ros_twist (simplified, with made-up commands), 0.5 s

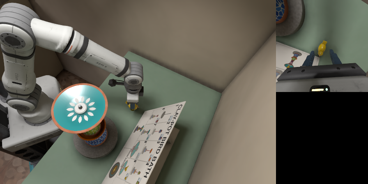R 498 -170 81, 0 0 -100, 40 92 0, 52. Base. Camera 341 -541 859, 22 45 -86, 92 -39 3

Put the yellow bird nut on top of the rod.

twist: {linear: {x: 0.001, y: -0.001, z: -0.045}, angular: {x: -0.02, y: 0.00, z: -0.35}}
gripper: {position: 0.052}
cmd_vel: {linear: {x: 0.000, y: 0.000}, angular: {z: 0.000}}
